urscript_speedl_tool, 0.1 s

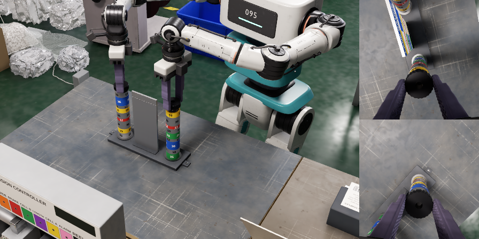R -195 945 1405, 0 100 0, -2 0 100, 50. L -15 938 1294, 0 100 0, 63 1 78, 50. Base. Camera 1187, 0 62 79, 100 -1 0

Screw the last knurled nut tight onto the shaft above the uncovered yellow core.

speedl(in_tool([0.000, 0.000, 0.000, 0.03, -0.02, 1.82]), a=5) # right
rq_move(167) # right
speedl(in_tool([0.000, 0.000, 0.000, 0.00, 0.00, 0.00]), a=5) # left
rq_move(166) # left
set_base([0.000, 0.000, 0.00])
